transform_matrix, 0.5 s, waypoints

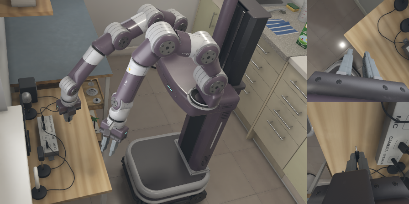R 555 -53 676, 3 -16 -99, 98 20 0, 9. L 447 232 772, 22 19 -96, 66 -76 0, 27. Base. Camera 694 983 1806, -34 -64 -69, -93 33 15
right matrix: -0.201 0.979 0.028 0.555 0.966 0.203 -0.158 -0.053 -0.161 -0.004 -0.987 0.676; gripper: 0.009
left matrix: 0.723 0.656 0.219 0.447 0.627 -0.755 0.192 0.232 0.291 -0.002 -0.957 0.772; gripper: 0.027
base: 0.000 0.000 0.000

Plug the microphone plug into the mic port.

right matrix: -0.539 0.780 0.320 0.581 0.667 0.626 -0.404 -0.034 -0.515 -0.004 -0.857 0.692; gripper: 0.000
